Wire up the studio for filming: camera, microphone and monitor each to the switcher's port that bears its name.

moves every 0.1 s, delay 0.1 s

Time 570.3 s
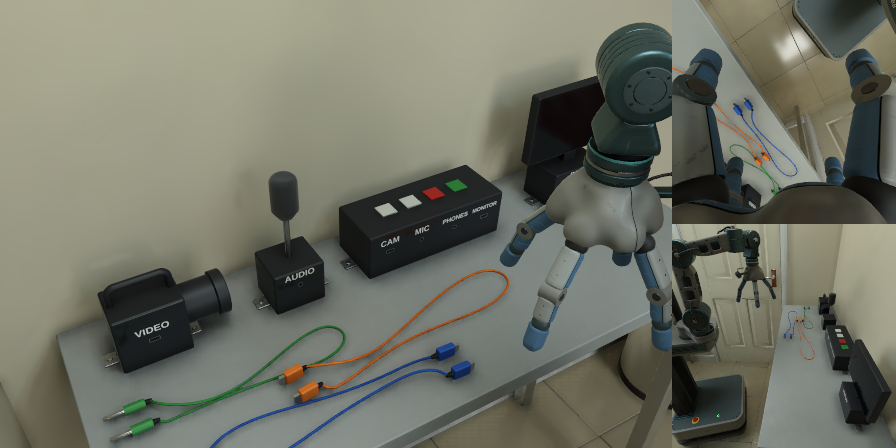C538 R564633385500600500428500431161t500407658i593500658m500593658r407500658e622576346

hold
B505500495
B516500482
B531499464
B544498448
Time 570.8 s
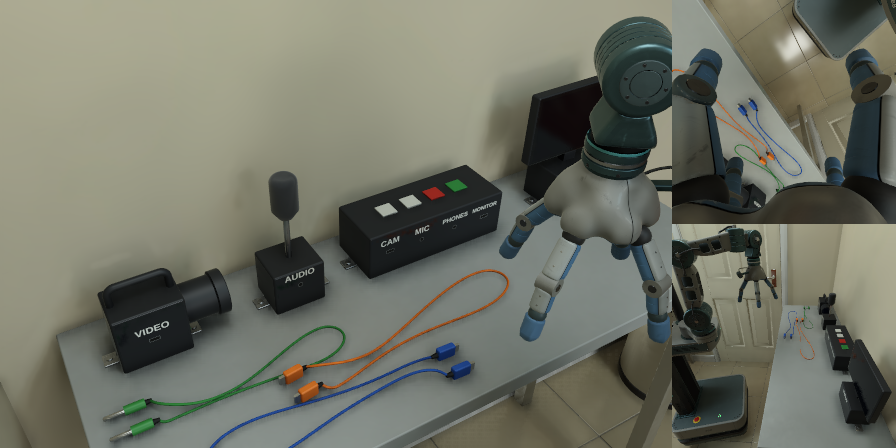C538 R564632390500600500426500433161t500407658i593500658m500593658r407500658e621576348

R500502502 B553497439
R501501501 B556497436
B555497439
R501500500 B548497447
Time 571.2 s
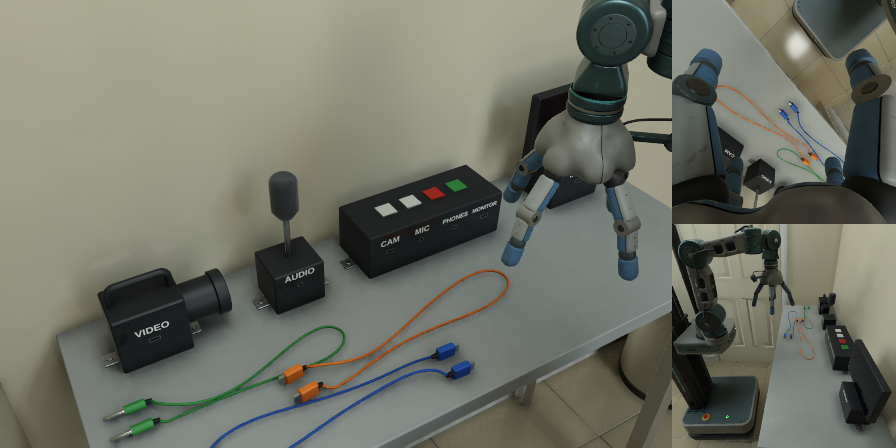C538 R569633418500600500415500448161t500407658i593500658m500593658r407500658e618576366

B536498460
B522499478
R500498498
R499498498
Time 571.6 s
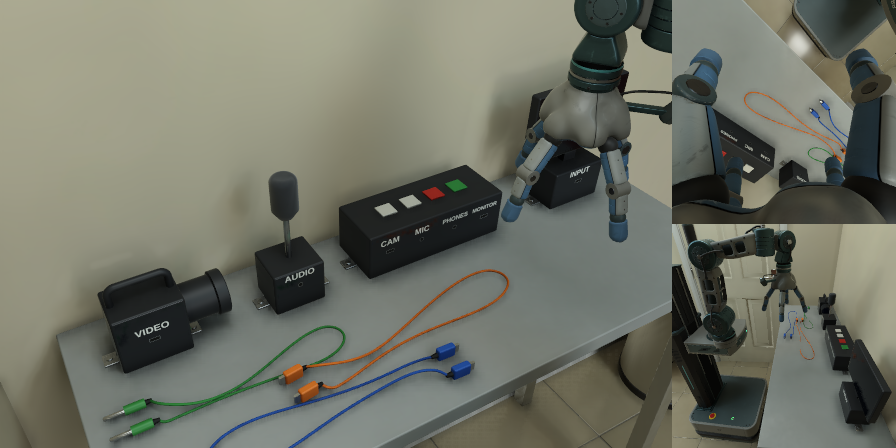C538 R574633435500600500410500457161t500407658i593500658m500593658r407500658e617576379

hold
hold
hold
hold
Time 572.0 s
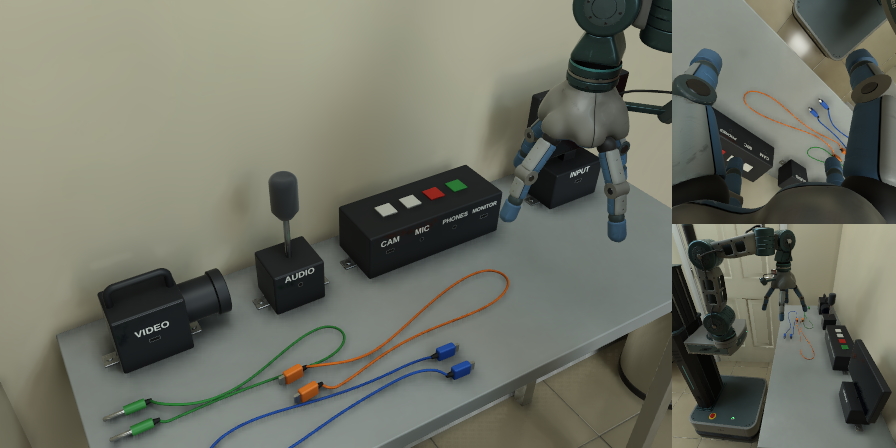C538 R574633434500600500410500457161t500407658i593500658m500593658r407500658e616576379

Rt500503500i499500499r501500499 B500500500
Rt500514502i494500501r505500501
Rt500536506i494500501r524500506
Rt500537504i491500502r524500506
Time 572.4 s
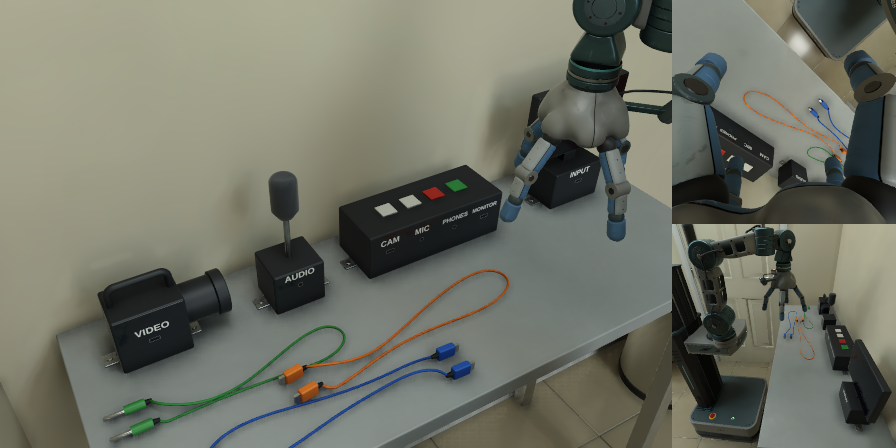C538 R574633434500600500410500457159t500416659i590500658m500593658r410500658e616576379

Rt500533500i492500501r524500505
Rt500522496i492500501r524500502
Rt500514495i492500500r524500501
Ri492500500r524500499
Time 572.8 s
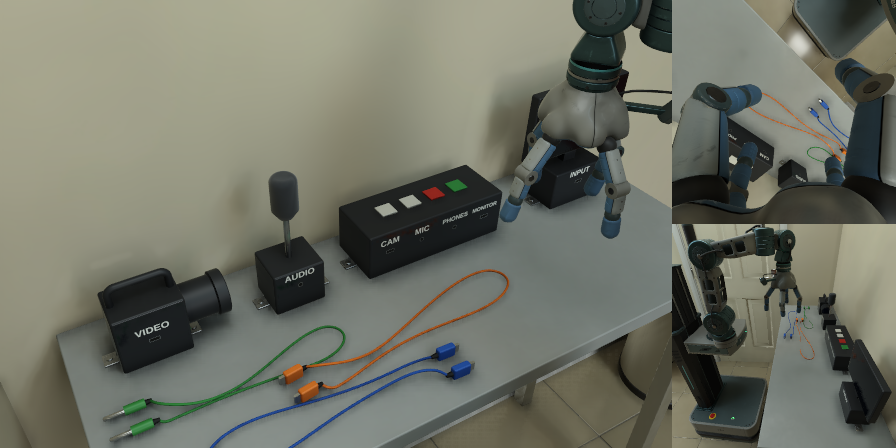C538 R574633434500600500410500457118t500456660i581500659m500593658r440500664e616576379

Ri492500500r524500497
Ri492500500r523500496
Ri492500499r523500494
Ri492500499r522500492
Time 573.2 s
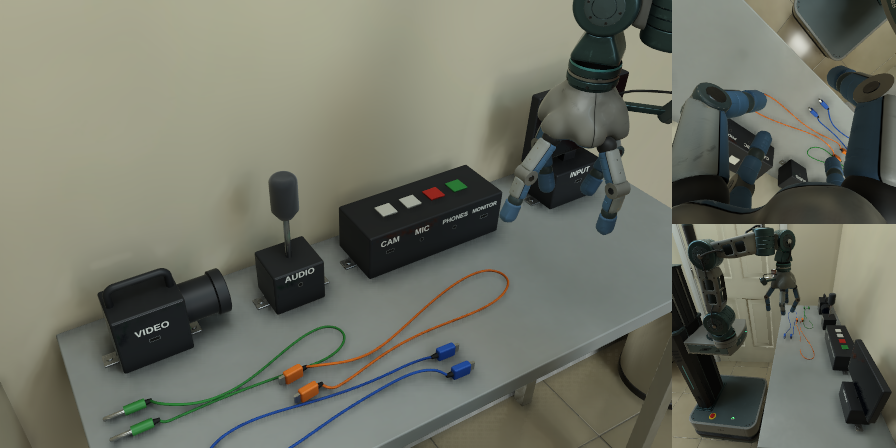C538 R574633434500600500410500457113t500461657i571500659m500593658r468500661e616576379

Ri493500499r522500491
R495502503499503500500i495500499r521500490
R487507509498508499500r520500488
R478511514497513498500r519500487e476501517
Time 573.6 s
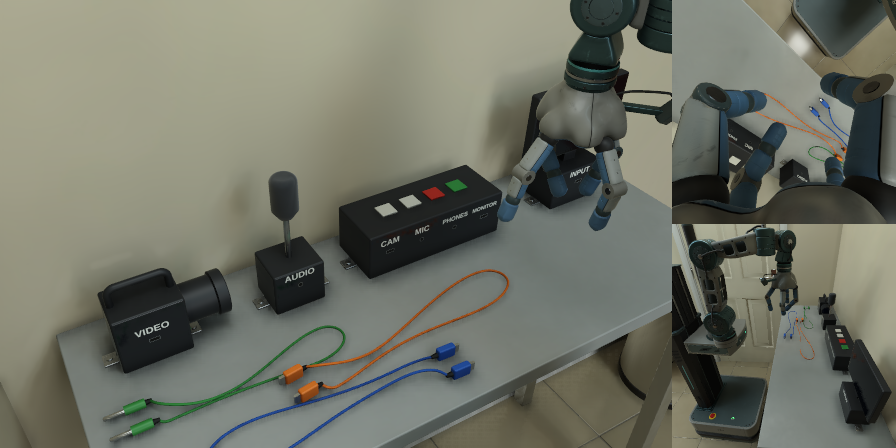C538 R572633435500600499408500460113t500461657i563500658m500593658r494500651e616576380

R473514515496517497500r517500486e471502521
R471515514496519497500r516500485
R472516514497519496500r515500484
R473516513498518495500r511500486
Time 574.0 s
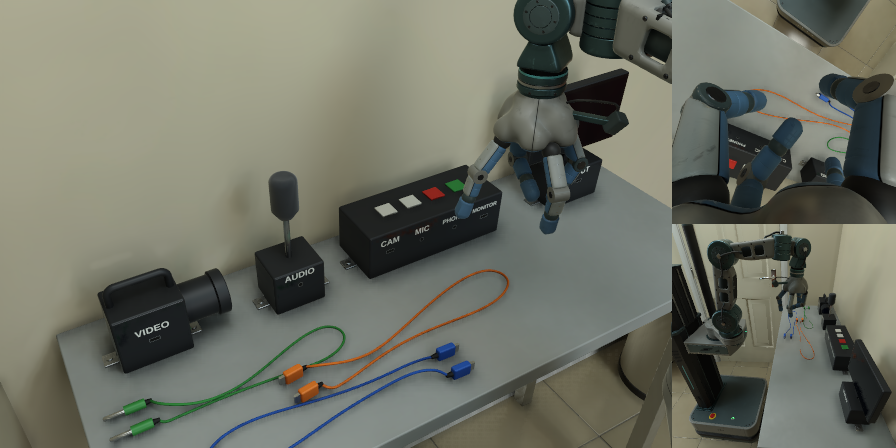C538 R562640441503600493401502483113t500461657i562500658m500593658r514500635e604577388

R474517511499518495500r507500488
R476517509499518494500r503500491
R477517507500518493500r502500492e481520522
R477518504500518493500r501500492e484529522
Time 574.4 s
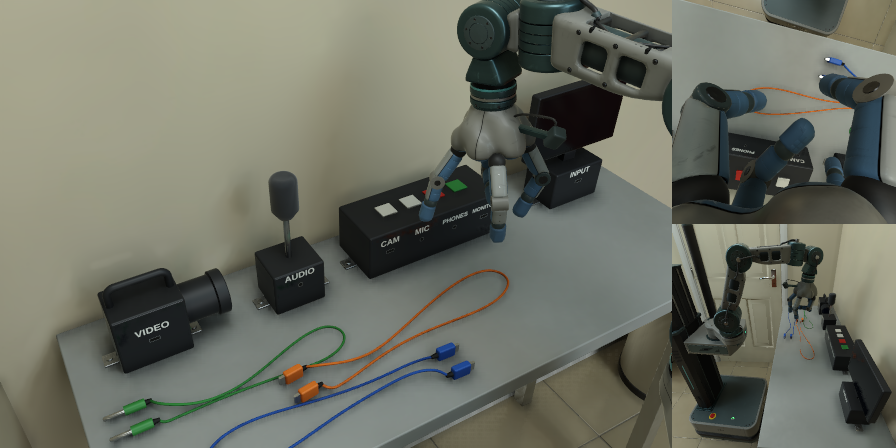C538 R551647445510599488401511510113t500461657i562500658m500593658r523500621e594581398

R480519501501518493500r501500492
R481520501502517492500r501500492
R482519500502517491500r500500492
R485518498502517491500r500500492
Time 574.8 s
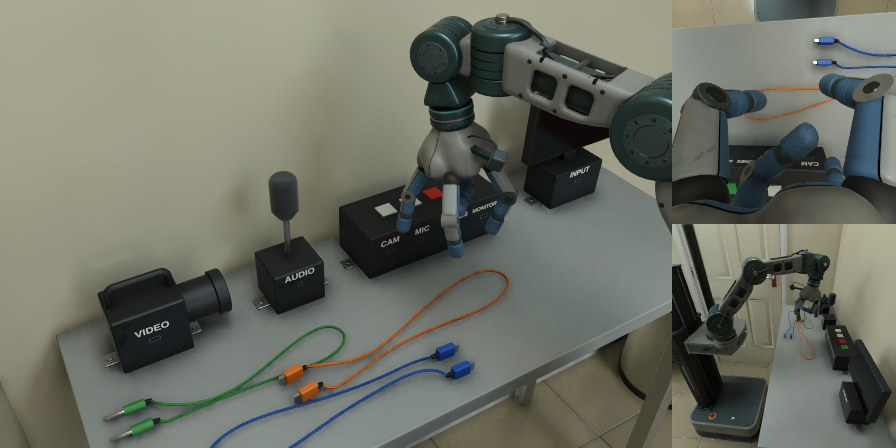C538 R543655446519597487409522534113t500461657i562500658m500593658r524500611e586593407

R485517495503516491500r500500492
R487517494504516490500r499500492
R488516492505516490500r499500493
R490515490505515489500
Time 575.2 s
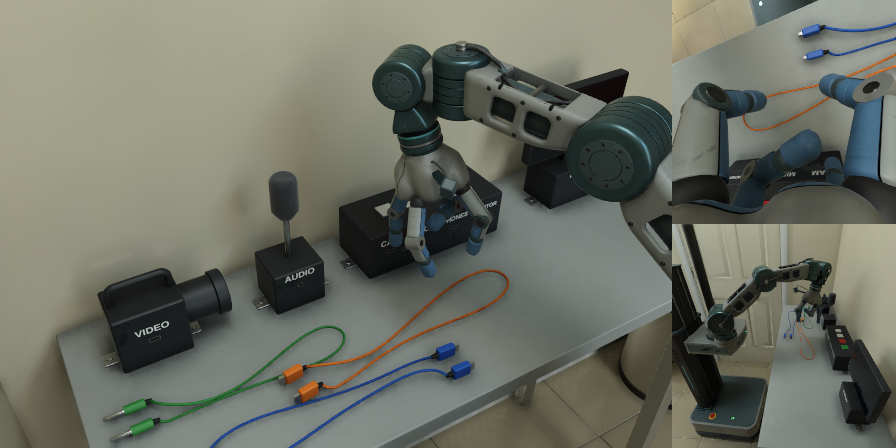C538 R537662444529595486424532556113t500461657i562500658m500593658r524500602e577602411

R491514488505515489500
R492513487506515489500
R494513485507514489500e484509498
R495512484507513488500e482505498
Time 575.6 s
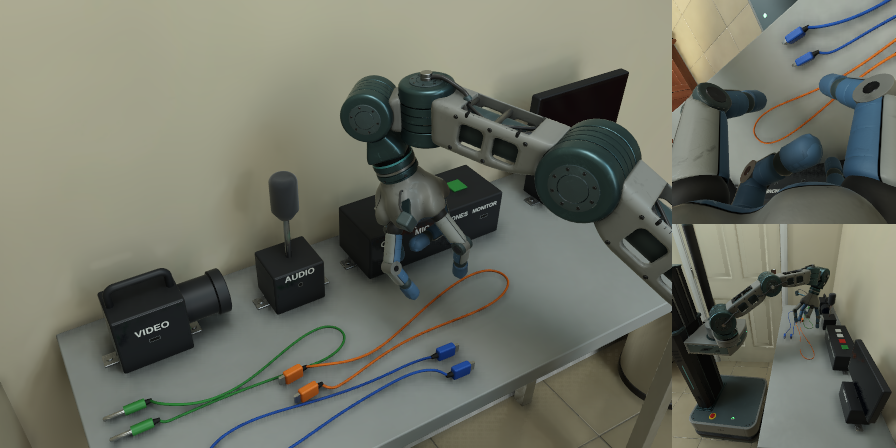C538 R534668438541590486443537574113t500461657i562500658m500593658r524500598e569610412

R496511483507513488500e483503497
R497511481508513488500e484504495
R499510479509512487500e483503494
R499512480508510488500e484503494
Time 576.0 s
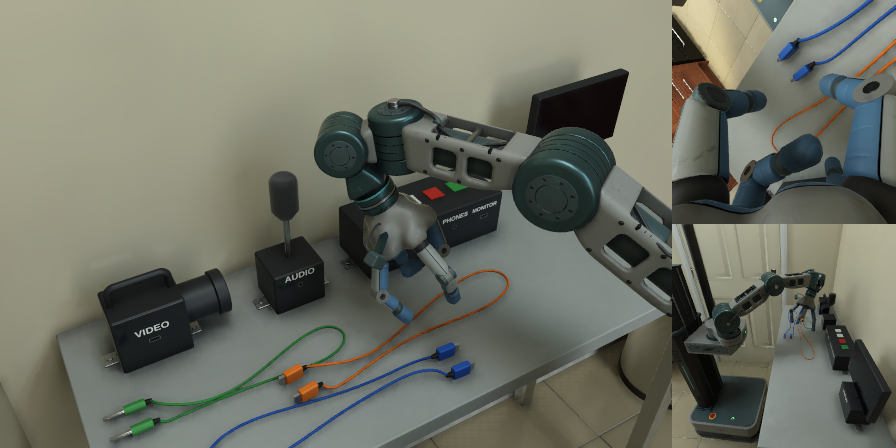C538 R533672431553584487465536587113t500461657i562500658m500593658r524500598e563612410

R499514484507508491500e487504496
R500512490504506495500e494506497
R500506496502503498500e497503499
R500502499e499501500
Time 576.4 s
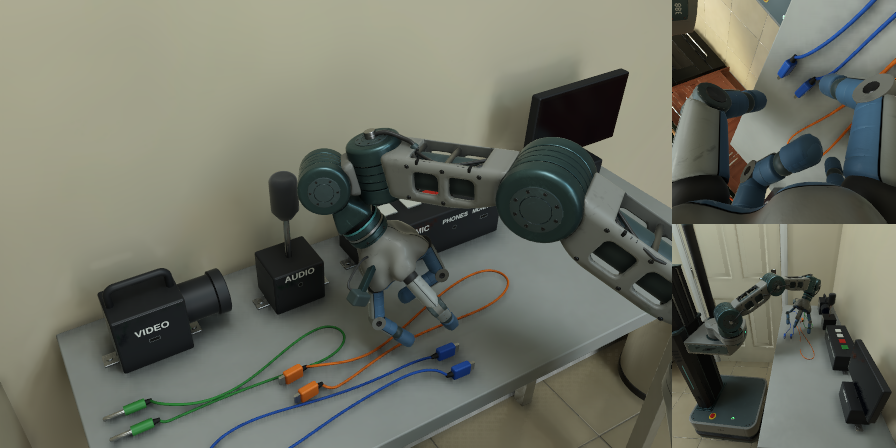C538 R533677425561578488478531592113t500461657i562500658m500593658r524500598e557614408

hold
hold
Ri489500500m500500498
Ri485500502m500490503
Ri490500503m500476506
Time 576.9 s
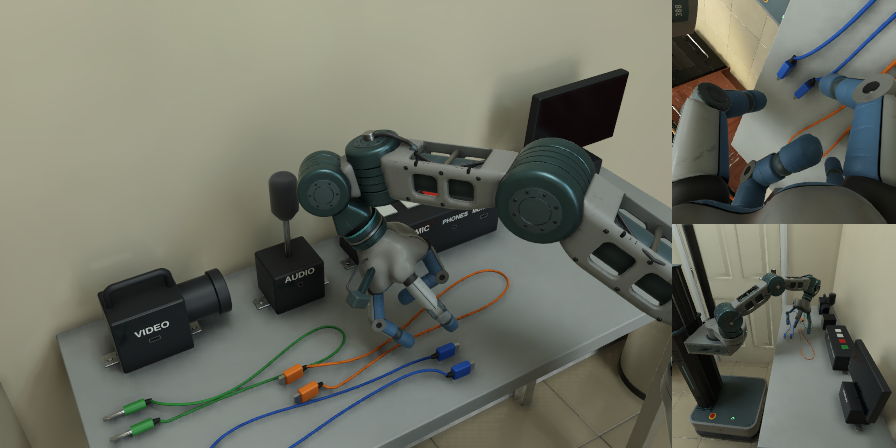C538 R533677425562578488478531593113t500461657i561500658m500593657r524500598e557614408

Ri478500496m500476506
Ri478500495m500476504
Ri478500495m500476502
Ri479500492m500476500
